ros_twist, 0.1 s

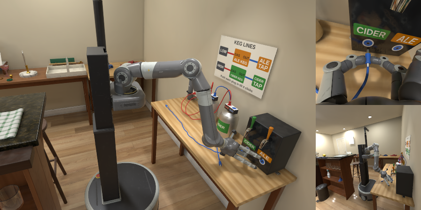R 690 -394 819, 85 -2 -53, 10 -98 18, 8, tips 0 -18 157, 30 126 155, 0 14 161, -30 126 156. Base. Camera -102 -1112 1610, 28 84 -47, 95 -30 4

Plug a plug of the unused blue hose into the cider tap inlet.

twist: {linear: {x: 0.026, y: 0.001, z: 0.002}, angular: {x: -0.01, y: 0.06, z: -0.05}}
gripper: {position: 0.000}
thumb: {thumb_x: 0.000, thumb_y: 0.000, thumb_z: 0.000}
index: {index_x: 0.000, index_y: 0.000, index_z: 0.000}
middle: {middle_x: 0.000, middle_y: 0.000, middle_z: 0.000}
ring: {ring_x: 0.000, ring_y: 0.000, ring_z: 0.000}
cmd_vel: {linear: {x: 0.000, y: 0.000}, angular: {z: 0.00}}
